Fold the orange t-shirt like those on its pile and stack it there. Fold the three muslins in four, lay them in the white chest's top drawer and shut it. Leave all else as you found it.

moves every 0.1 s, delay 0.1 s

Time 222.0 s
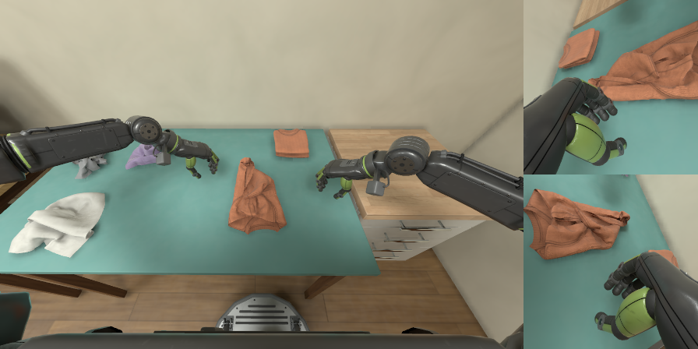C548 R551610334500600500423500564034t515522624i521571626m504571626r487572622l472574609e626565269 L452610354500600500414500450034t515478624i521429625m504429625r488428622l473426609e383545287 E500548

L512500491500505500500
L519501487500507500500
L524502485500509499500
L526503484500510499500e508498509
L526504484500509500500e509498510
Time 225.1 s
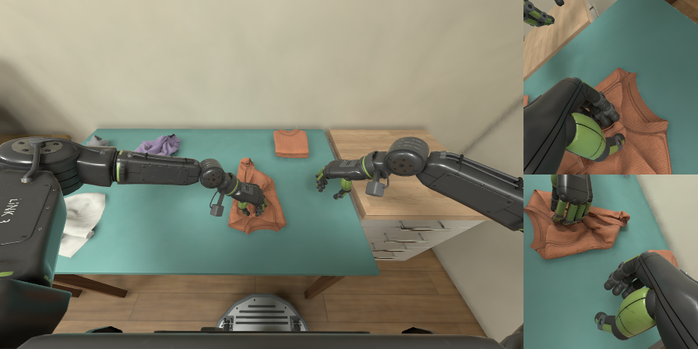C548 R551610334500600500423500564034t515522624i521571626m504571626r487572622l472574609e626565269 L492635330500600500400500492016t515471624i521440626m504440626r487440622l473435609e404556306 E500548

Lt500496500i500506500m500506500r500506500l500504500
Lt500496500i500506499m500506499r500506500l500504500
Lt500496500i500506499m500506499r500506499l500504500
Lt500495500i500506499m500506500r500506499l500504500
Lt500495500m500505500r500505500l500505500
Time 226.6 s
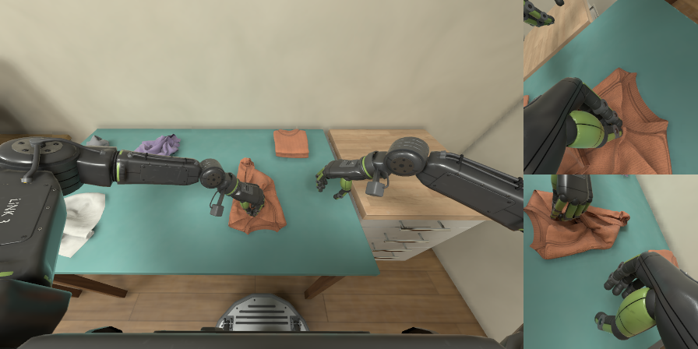C548 R551610334500600500423500564034t515522624i521571626m504571626r487572622l472574609e626565269 L492635330500600500400500492000t515460625i521451625m504450627r487453621l472451609e404556306 E500548

hold
hold
hold
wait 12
L498493499
L495486499
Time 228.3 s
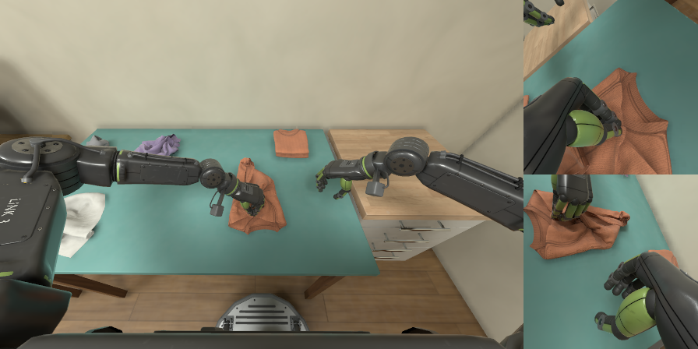C548 R551610334500600500423500564034t515522624i521571626m504571626r487572622l472574609e626565269 L492635330500600500400500492000t515458626i519450626m504450627r487453621l472451609e404556306 E500548

L492480499
L489477498e490487493
L486478499
L484481498
L482483498
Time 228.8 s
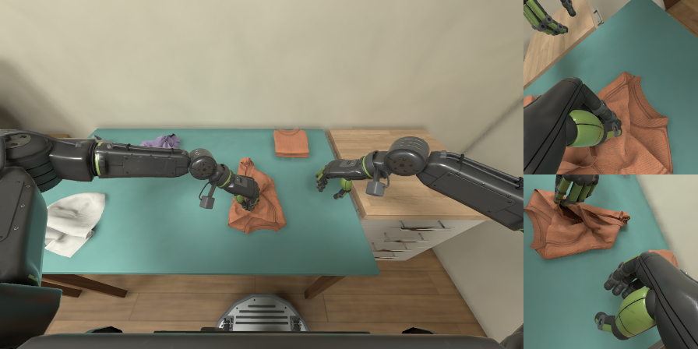C548 R551610334500600500423500564034t515522624i521571626m504571626r487572622l472574609e626565269 L487625330500600500400500492000t514457625i519449626m504452626r487453621l472451609e398550302 E500548

R499499499 L479485498
L476487497500500501500
L474489497t501499500i502501500m500497500r500496500l500498500
L474491497t501500499l500496500e483498483
L474494498e485498484
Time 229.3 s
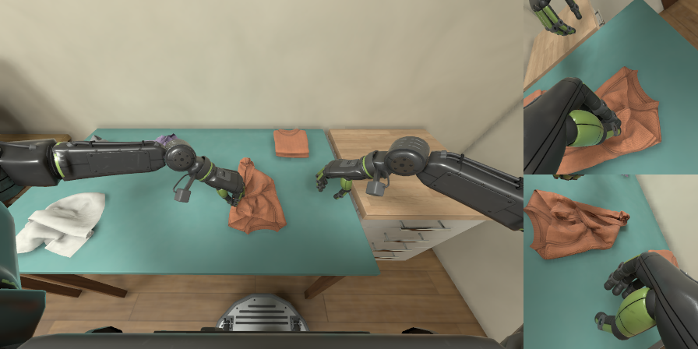C548 R551610334500600500423500564034t515522624i521571626m504571626r487572622l472574609e626565269 L476617329500600500400500492000t514457625i520449626m504452626r487452621l472451609e389548294 E500548

L475498498
L476502498t500496499i499502499
L477506498t500495499i499502499
L477509498
L477512498m500500499
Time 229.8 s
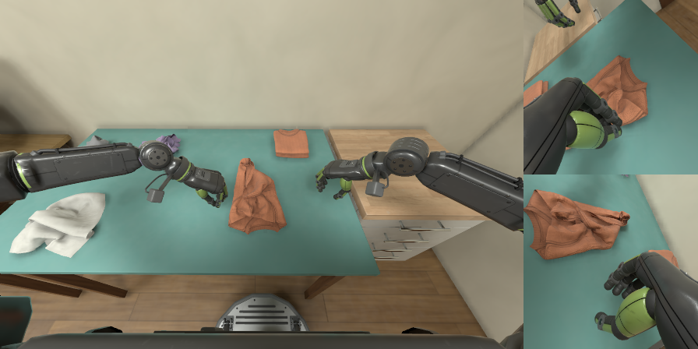C548 R551610334500600500423500564034t515522624i521571626m504571626r487572622l472574609e626565269 L462618329500600500400500492000t515459625i521448626m504450626r487449621l472447609e381550285 E500548

L478514498i500503499
L482512499
L488509499m500501500
L494505499t501496498
hold
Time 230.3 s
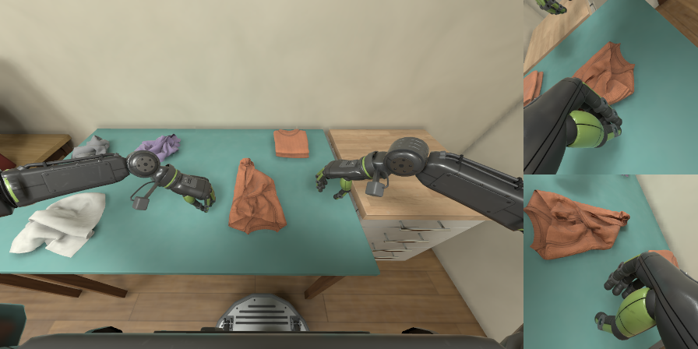C548 R551610334500600500423500564034t515522624i521571626m504571626r487572622l472574609e626565269 L452625328500600500400500492000t515458625i521448626m504449625r487449621l472447609e377554279 E500548

hold
L500499499t501495499i499504499
hold
hold
Lt500497499i500503499
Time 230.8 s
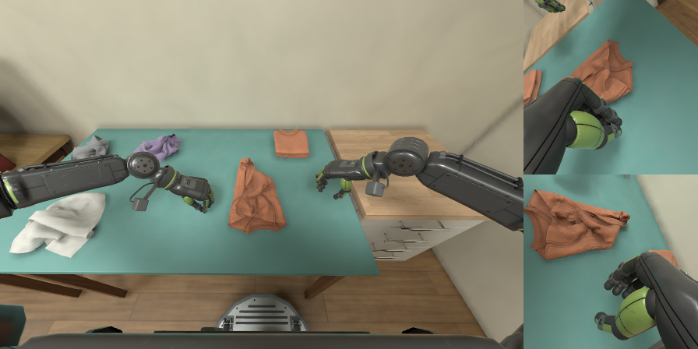C548 R551610334500600500423500564034t515522624i521571626m504571626r487572622l472574609e626565269 L451625328500600500400500492000t515458625i521448626m504450625r487449621l472447609e377554279 E500548

L501499499i500502499
hold
Lt501496499
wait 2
Lt501496498
Li501499500
hold
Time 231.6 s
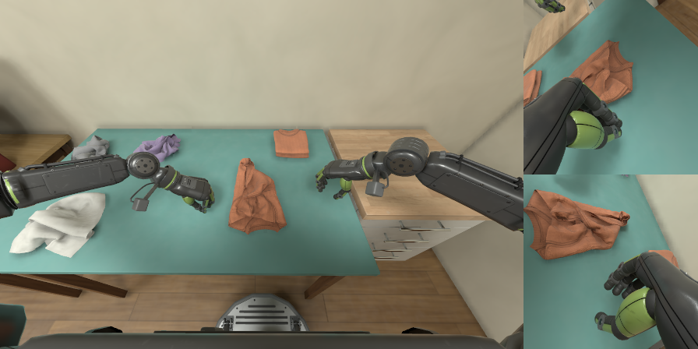C548 R551610334500600500423500564034t515522624i521571626m504571626r487572622l472574609e626565269 L452625328500600500400500492000t514460625i521451625m504450625r487449621l472447609e377554279 E500548

Lt501495499
Li500499500
Lt500496499
L501499500t500497499i500498500m500499500
L506499500t500503500i501492502m499493501r500494501l499494501
L513499500t500514500i502483502m499482503r500486501l499485501e506496510
L520499501t501519500i502478501m500480501r500482501l500481500e509496514
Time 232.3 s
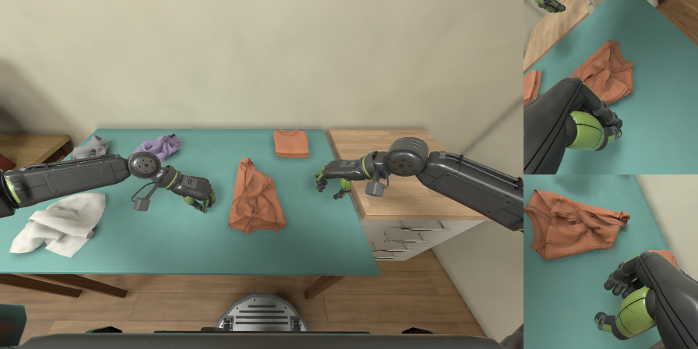C548 R551610334500600500423500564034t515522624i521571626m504571626r487572622l472574609e626565269 L453625328500600500400500492000t514461625i521450625m504449625r487448622l472446609e377554280 E500548

L523498502t501517499i500481499m500487499r500487500l501487500e512497516
L524499501i499488498m500492498r500492499l501492499e513498517
L524499502i498495499m500496499r500494499l501495499e512498516
L524499502t500501500e513499516
L523499502i499501500e513498515
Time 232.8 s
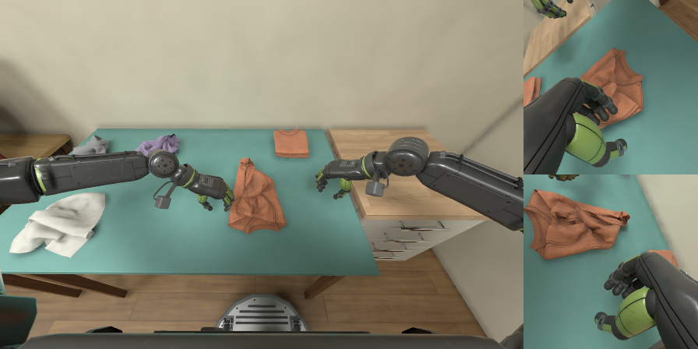C548 R551610334500600500423500564034t515522624i521571626m504571626r487572622l472574609e626565269 L465625330500600500400500492037t515480624i522427625m504428625r487429622l472427609e384552288 E500548

L523499501t500499500i500501500e514499515
L523499501t500499500e514498514
L523499501e516497515
L523500501e516499514
L524502502e518499515
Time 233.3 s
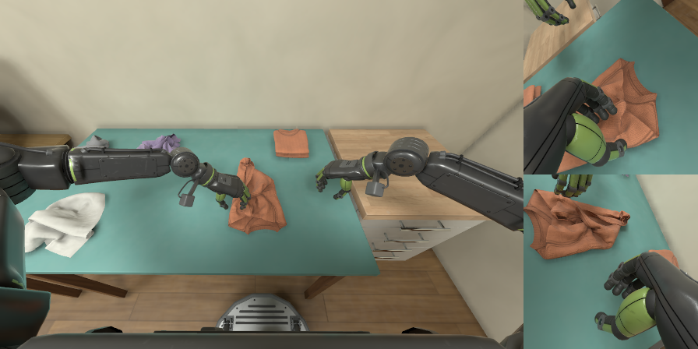C548 R551610334500600500423500564034t515522624i521571626m504571626r487572622l472574609e626565269 L478625331499600500400499492037t515479624i521427625m504427625r487426622l472424609e392551297 E500548

L524505502e520501515
Re500498501 L522507502501500499500e518502514
L517513500
L509515500
L502519499
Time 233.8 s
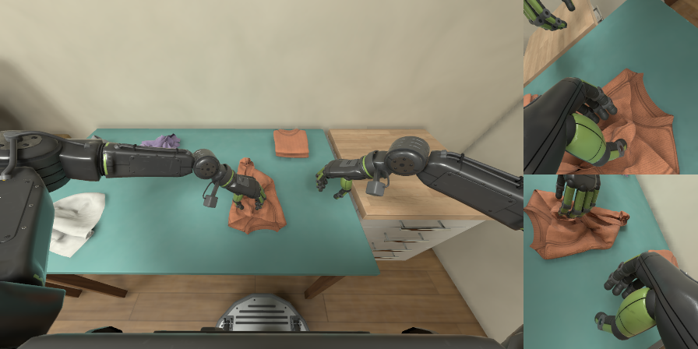C548 R551610334500600500423500564034t515522624i521571626m504571626r487572622l472574609e626564269 L490629332500600500400500492037t515479624i521427625m504427625r487426622l472424609e402552305 E500548

L499516499
L499511499
L499505499
hold
hold
